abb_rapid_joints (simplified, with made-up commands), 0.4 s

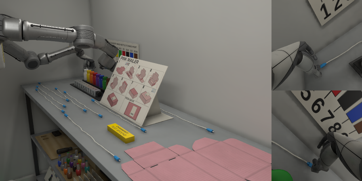R joints 79 30 -92 56 -136 46 -115, 831 -127 893, 19 -19 -96, 98 7 18, 28, tips 15 21 123, 16 82 124, 6 47 80, -11 43 71. L joints 41 26 -8 69 25 -73 10, 788 373 902, -7 0 -100, -100 0 7, 10, tips 17 -32 122, 18 -70 123, 7 -47 80, -11 -43 71. Torso joints 789. Base. Camera -81 -1598 1361, 53 80 -28, 83 -56 -1
T_ROB_R: MoveAbsJ [79.1,29.9,-91.9,56.2,-136.5,45.9,-115.3], v10, fine, tool0;
T_ROB_R: g_MoveTo 27.6;
T_ROB_R: Set_thumb [14.8,20.7,122.5];
T_ROB_R: Set_index [16.3,81.7,124.3];
T_ROB_R: Set_middle [6.3,47.3,80.3];
T_ROB_R: Set_ring [-10.9,43.3,71.4];
T_ROB_L: MoveAbsJ [40.9,25.9,-8.4,68.9,25.0,-73.4,10.3], v10, fine, tool0;
T_ROB_L: g_MoveTo 10.4;
T_ROB_L: Set_thumb [16.6,-31.7,122.3];
T_ROB_L: Set_index [18.2,-69.5,123.4];
T_ROB_L: Set_middle [6.7,-47.1,80.4];
T_ROB_L: Set_ring [-10.7,-43.4,71.5];
Set_torso [789.4];
Set_base [0.0,0.0,0.0];

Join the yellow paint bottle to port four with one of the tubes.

T_ROB_R: MoveAbsJ [80.1,32.2,-91.2,56.8,-124.8,49.0,-126.1], v80, fine, tool0;
T_ROB_R: g_MoveTo 16.3;
T_ROB_R: Set_thumb [16.1,27.2,122.5];
T_ROB_R: Set_index [18.1,70.3,123.6];
T_ROB_R: Set_middle [6.1,47.5,80.1];
T_ROB_R: Set_ring [-10.9,43.6,71.4];
T_ROB_L: g_MoveTo 10.2;
T_ROB_L: Set_thumb [17.2,-31.4,122.5];
T_ROB_L: Set_index [18.1,-69.7,123.5];
T_ROB_L: Set_middle [6.7,-47.1,80.5];
T_ROB_L: Set_ring [-10.7,-43.0,71.3];
